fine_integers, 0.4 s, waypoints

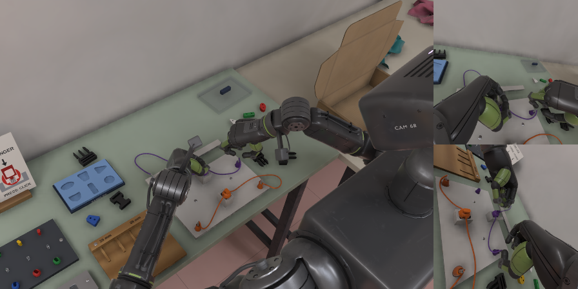R 441 -100 53, 12 -7 -99, 74 67 4, 5, tips 17 32 106, 18 62 108, 6 42 73, -10 40 65, -21 39 59. L 464 2 71, -9 -79 -61, -99 -1 16, 0, tips 18 -40 106, 19 -50 107, 6 -45 63, -10 -43 56, -22 -41 51. Base. Camera -49 461 901, 48 -47 -74, -63 -77 8
44090,-10001,5333,12236,27360,-239,547,1730,3179,10650,1801,6238,10761,629,4216,7272,-977,4004,6528,-2115,3880,5881,46431,235,7066,17075,-15560,6733,0,1765,-4033,10596,1943,-5039,10707,644,-4478,6284,-985,-4321,5598,-2174,-4148,5115,0,0,0

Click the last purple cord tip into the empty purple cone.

44090,-10001,5333,12236,27360,-241,569,1740,3115,10602,1825,6136,10732,629,4330,7422,-981,4003,6648,-2071,3888,5868,48264,3258,8066,16249,-18157,6007,0,1765,-4233,10496,1943,-4839,10607,641,-4484,6280,-993,-4339,5560,-2174,-4248,5014,5,23,-1
